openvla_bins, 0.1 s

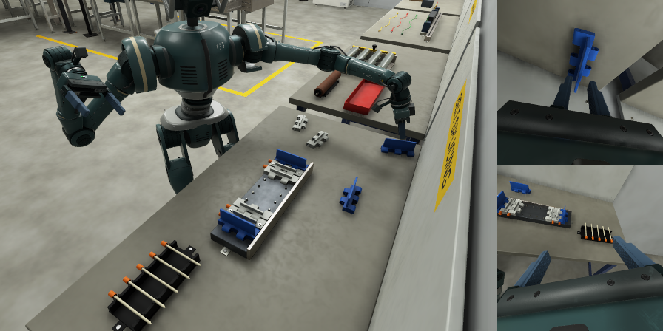R -393 -149 820, 67 73 -14, -38 18 -91, 110. L 590 -125 1162, 31 80 52, 27 -60 76, 28. Base. Camera 707, 1 -78 -62

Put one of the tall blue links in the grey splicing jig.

128 128 128 128 128 128 255 129 133 132 128 128 128 65 128 128 128
